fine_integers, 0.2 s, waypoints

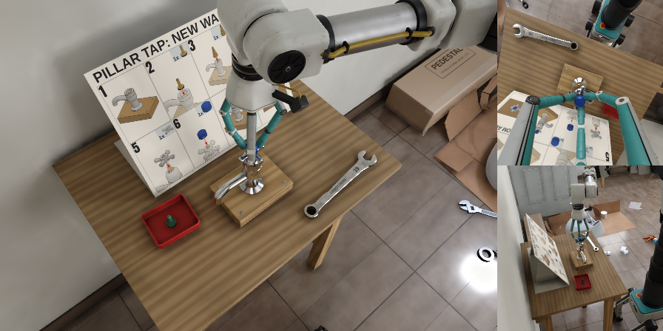R 522 -83 1013, 0 1 -100, 14 99 1, 16, tips 0 -15 199, 12 6 199, -12 10 199. Base. Camera 177 175 1633, 43 -31 -85, -59 -81 0
52232,-8313,101339,-2156,-31320,-102,1647,0,-1507,19868,1215,643,19923,-1168,954,19933,0,0,0

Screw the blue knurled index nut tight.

52304,-8443,101340,-11837,-29020,-13,185,0,-609,19603,-49,-66,19424,28,-241,19435,-6,-9,0
